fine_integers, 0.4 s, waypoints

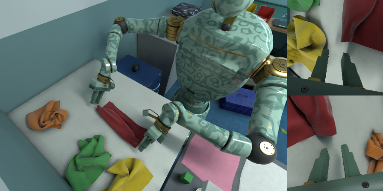R 647 -314 816, 67 13 -73, 73 4 68, 24. L 629 39 818, 69 -7 -72, -73 -4 -69, 24. Base. Camera 761 140 1405, -45 -41 -79, -71 71 4
64680,-31366,81603,17287,19009,8175,2371,62915,3860,81751,-18181,17859,-7942,2366,0,0,0

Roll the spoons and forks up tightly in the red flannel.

64675,-31830,82688,19207,20816,5710,2971,62869,4294,82797,-20225,19613,-5656,2966,-5,2,2
